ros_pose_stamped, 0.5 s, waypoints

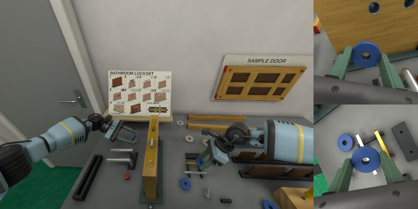R 421 -196 920, -5 45 -89, 95 -25 -18, 48. L 527 148 952, -16 -93 -33, -91 27 -31, 48. Base. Head 2 35. Camera 139 3 1430, 82 3 -57, 3 -100 0
right_pose: {position: {x: 0.4214, y: -0.1961, z: 0.9199}, orientation: {x: -0.783, y: -0.578, z: -0.114, w: 0.201}}
right_gripper: {position: 0.0483}
left_pose: {position: {x: 0.5273, y: 0.1483, z: 0.9522}, orientation: {x: 0.414, y: -0.701, z: 0.441, w: 0.376}}
left_gripper: {position: 0.0476}
base: {forward: 0.0000, left: 0.0000, turn_left: 0.000}
head: {pan: 0.034, tilt: 0.603}

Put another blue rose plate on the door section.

right_pose: {position: {x: 0.4676, y: -0.0801, z: 0.9499}, orientation: {x: -0.618, y: -0.615, z: -0.299, w: 0.388}}
right_gripper: {position: 0.0385}
left_pose: {position: {x: 0.4999, y: 0.1094, z: 0.9602}, orientation: {x: 0.475, y: -0.554, z: 0.511, w: 0.454}}
left_gripper: {position: 0.0378}
base: {forward: -0.0001, left: -0.0001, turn_left: 0.000}
head: {pan: 0.034, tilt: 0.602}
